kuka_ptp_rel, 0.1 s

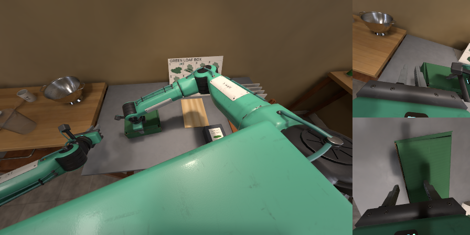R joints 73 10 -105 91 63 -74 7, 532 43 103, 15 -2 -99, 97 -16 15, 67. L joints 57 65 -94 131 -7 -60 92, 538 251 227, 86 -12 -50, -13 -99 2, 18. Torso joints 841. Base. Head -22 57. Camera 121 -25 759, 50 -21 -84, -38 -93 0

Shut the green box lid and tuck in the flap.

R: PTP_REL {A1 -0.87, A2 0.10, A3 1.04, A4 -1.73, A5 3.09, A6 0.26, A7 -2.83}
R: GRIP(72.0)
